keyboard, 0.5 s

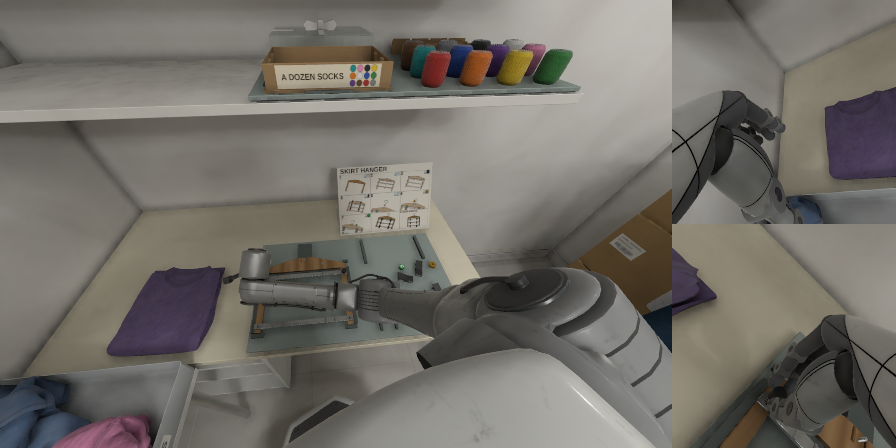R -268 713 441, 0 100 0, -35 0 94, 9, tips 16 37 133, 26 61 135, 7 63 135, -11 46 60. L -604 364 92, 0 100 0, 48 0 -88, 104, tips 9 10 133, 25 -112 135, 6 -113 135, -11 -113 131. Base. Head -29 46. Camera 1535, 0 72 70, 100 0 0

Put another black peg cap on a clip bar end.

R> d1 f14 s2 x9
